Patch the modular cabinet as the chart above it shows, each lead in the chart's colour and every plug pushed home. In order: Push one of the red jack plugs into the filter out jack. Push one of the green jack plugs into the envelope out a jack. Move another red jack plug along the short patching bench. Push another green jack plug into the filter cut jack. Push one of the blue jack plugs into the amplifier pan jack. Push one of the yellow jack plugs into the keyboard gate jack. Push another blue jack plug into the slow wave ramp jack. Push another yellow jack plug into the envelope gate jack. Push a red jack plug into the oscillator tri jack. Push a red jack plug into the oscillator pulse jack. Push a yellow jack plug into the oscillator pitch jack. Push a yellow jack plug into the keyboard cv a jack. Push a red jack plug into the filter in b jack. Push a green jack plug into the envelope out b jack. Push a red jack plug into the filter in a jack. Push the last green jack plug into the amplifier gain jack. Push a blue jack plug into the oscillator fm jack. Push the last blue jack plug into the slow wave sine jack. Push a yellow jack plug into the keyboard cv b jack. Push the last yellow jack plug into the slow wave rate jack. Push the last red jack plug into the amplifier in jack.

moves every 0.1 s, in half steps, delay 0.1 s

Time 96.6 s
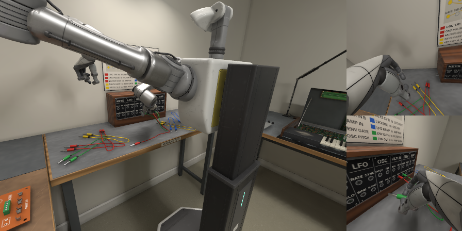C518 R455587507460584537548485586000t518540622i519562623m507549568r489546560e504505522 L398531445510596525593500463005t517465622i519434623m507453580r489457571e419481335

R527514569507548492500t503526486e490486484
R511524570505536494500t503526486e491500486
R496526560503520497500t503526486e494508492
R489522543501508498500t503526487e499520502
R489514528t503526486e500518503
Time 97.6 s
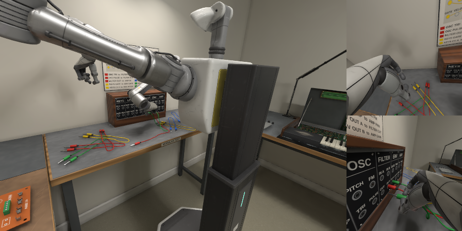C518 R459594528481583552574477563000t518540622i519562623m507549568r489546560e502504519 L398531445509596525593500463005t517465622i519434623m507453580r489457571e420481335

Rt504526486
R500498503t504526486i505476485
R495500506502500501500t504526486
R492500509503500503500t503526486
R491500511t503526486
R492498512t503526486
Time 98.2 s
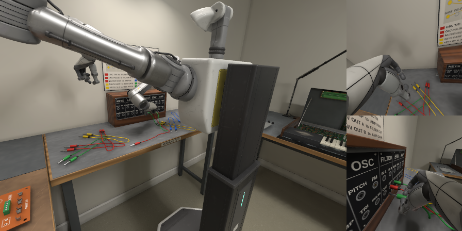C518 R457594529481582553575477562000t518540622i519562623m507549568r489546560e501504519 L398531445509596525593500463005t517465622i519434623m507453580r489457571e419481335

R494498510t503526486
R495498509t503526486
R496498507t503526486
R499498504t503526486
Rt503526486
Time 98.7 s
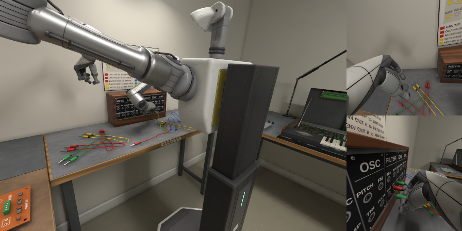C518 R455594532481582553575477562000t518540622i519562623m507549568r489546560e501505519 L398531445509596525593500463005t517465622i519434623m507453580r489457571e419481335

Rt503527486
Rt503527486
Rt503526486
R499498504t504531482i506472481
R494498510t505532481i507471480
R490498515t505533481
R488498516t505533481
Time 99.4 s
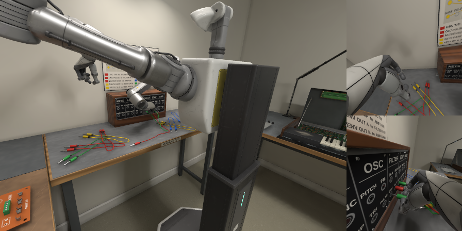C518 R454594533481583553575477563000t518540622i519562623m507549568r489546560e501505519 L398531445509596525593500463005t517465622i519434623m507453580r489457571e419481335

R484496521t505532481
R483498522t505532481
R483498525t505532481
R483498525t504532482i507470478
R487498518t504532482
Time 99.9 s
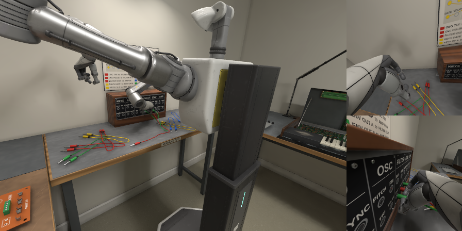C518 R451594537481583553575477562000t518540622i519562623m507549568r489546560e501506518 L399530444509596525593500463005t517465622i519434623m507453580r489457571e419481335

Rt504532482
Rt504532482
Rt504532482
Rt504532482
R496498510t502517493i504483491
R502498504500500500500t500499500i500499500
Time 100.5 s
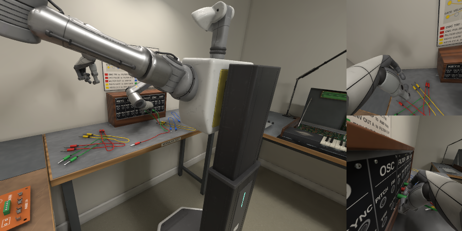C518 R451594537481583553575477563000t518540622i519562623m507549568r489546560e501507518 L399530444509596525593500463005t517465622i519434623m507453580r489457571e419480336

R504498501i500501500
hold
R505494497t500500499i500501500
R507486492i500501500
R512472484t500499500i500501500
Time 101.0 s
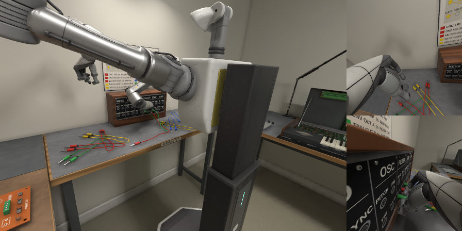C518 R451593537481583553574477563003t518538622i519564623m507549568r489546560e501506519 L398531445510596525593500463005t517465622i519434623m507453580r489457571e419481335

R521460473
R535454466499490502500m500499503r500499503
R546454466499470502500t500499500i500501500m500498507r500499506
R555460471496454502500t500499500m500498508r500499506
R559468477496446502500i500501501m500499508r500499506
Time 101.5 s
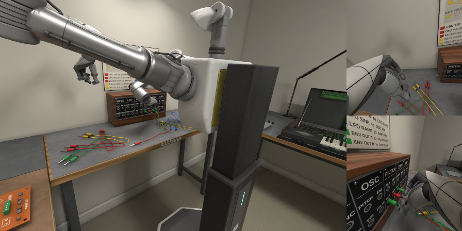C518 R458583529472583549565478573003t517537622i519565623m507547573r489545564e504495521 L398531445510596525593500463005t517465622i519434623m507453580r489457571e420481335

R557478483496444502500r500499505
R553484488496442502500r500498504
R552488492494440500500m499500502r500499503
R551492494494442500500
R551496494494442500500
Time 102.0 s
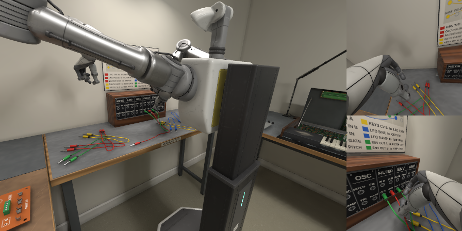C518 R470579525451584525519483597004t517536622i519566624m507547579r489543571e517478529 L398531445510596525593500463005t517465622i519434623m507453580r489457571e419481335

R549498495493442499500
R547498498493440499500
R545500500493440499500
R544502498496444499500e610494559
R541506496494446498500e654532581
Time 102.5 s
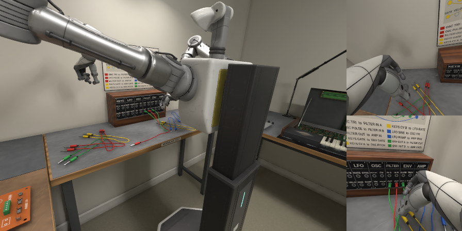C518 R481579522447584492467489594004t517536622i519566624m506546580r489543571e538469540 L398531445510596525593500463005t517465622i519434623m507453580r489457571e420481335

R538508499494446498500e705576594
R540508506496444499500e711584572
R543508508496442499500e671556535 L504496501
R544510504496440499500e620526509
R540514500494440498500e571506498
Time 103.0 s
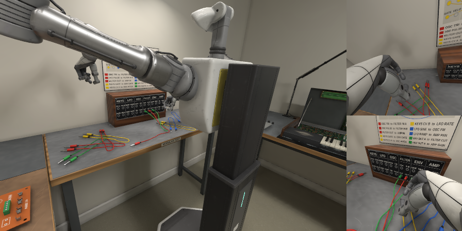C518 R492582521461585465426493566004t517536622i519566624m506546580r489543571e582482557 L399530445509596525593500463005t517465622i519434623m507453580r489457571e420481335

R537520500495440496500e528490495
R538524502495440496500e482478493
R538530502497440495500e447474494
R538538499498444493500e425478495
R531542498498450496500e415492497
